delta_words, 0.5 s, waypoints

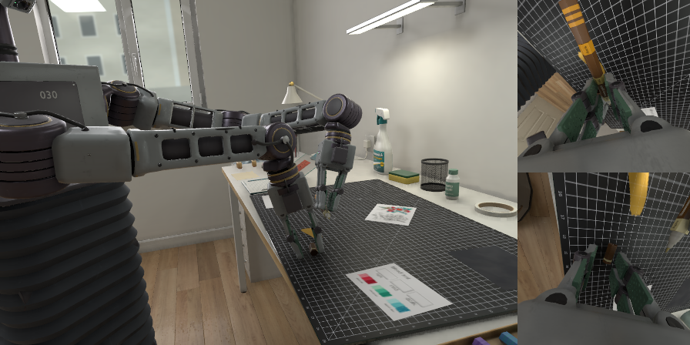R 79 307 635, 26 97 0, 97 -26 -3, 33. L 144 257 737, -27 91 -32, 96 28 0, 15. Camera 346, -2 22 97, 100 8 0

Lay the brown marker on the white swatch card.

R left 57 up 72 near 10 ccw 1 open 26 L right 28 up 6 near 105 tipaway 2 ccw 9 tipright 7 close 15
